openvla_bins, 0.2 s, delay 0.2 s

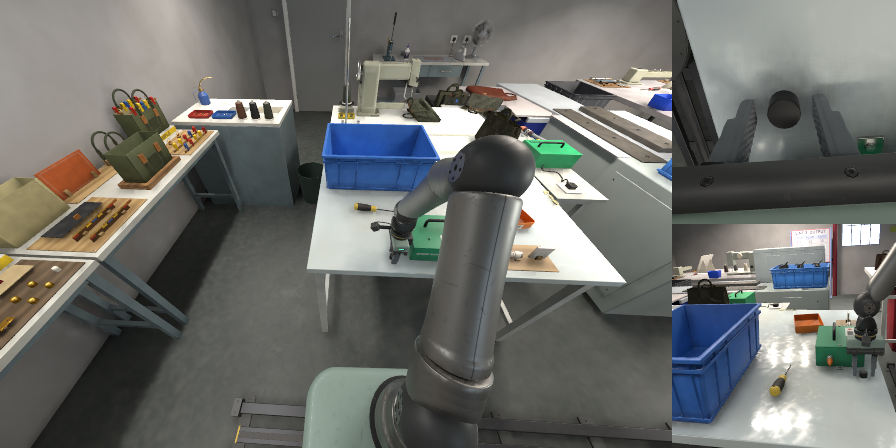R 215 116 839, 0 69 72, 5 -72 69, 45. Base. Camera 704, 0 -69 -72

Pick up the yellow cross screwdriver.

122 103 126 129 128 130 127 128 128 128
